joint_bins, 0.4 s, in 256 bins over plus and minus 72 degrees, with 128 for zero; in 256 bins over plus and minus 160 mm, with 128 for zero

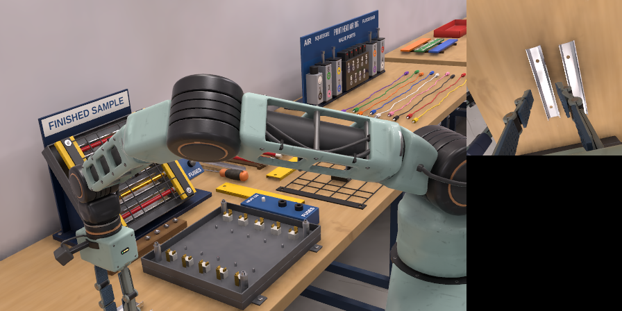R joints 143 -66 126 85 58 61 -103, 594 42 63, -1 0 -100, 95 -31 -1, 49. Torso joints 453. Base. Camera 43 809 714, 34 -87 -36, -94 -33 -8

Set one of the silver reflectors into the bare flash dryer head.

130 124 131 127 131 125 126 90 128 128 128 128
